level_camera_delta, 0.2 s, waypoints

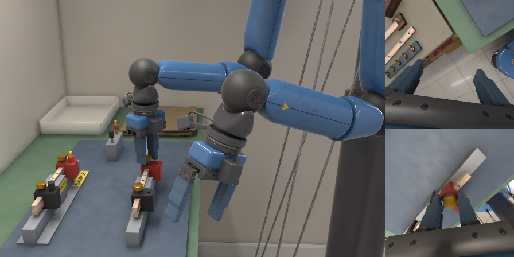R -117 482 1035, 0 100 0, 66 0 75, 30. L 7 408 651, -35 93 -15, 70 36 62, 94. Base. Camera 597, 0 36 93, 100 0 0

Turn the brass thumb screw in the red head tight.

R500500500500498500470 L500500500 B500500500
